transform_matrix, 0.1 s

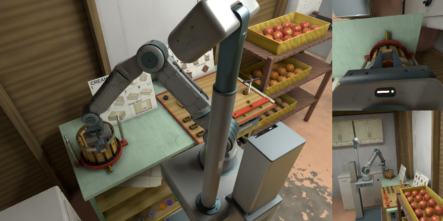R 389 403 152, 3 1 -100, -3 100 1, 25. Base. Camera -379 450 1005, 66 -33 -67, -49 -87 -5
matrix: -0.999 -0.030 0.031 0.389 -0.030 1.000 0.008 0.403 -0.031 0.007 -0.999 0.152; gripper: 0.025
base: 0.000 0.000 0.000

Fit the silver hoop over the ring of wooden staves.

matrix: -0.997 -0.032 0.068 0.390 -0.031 0.999 0.009 0.403 -0.068 0.007 -0.998 0.151; gripper: 0.000
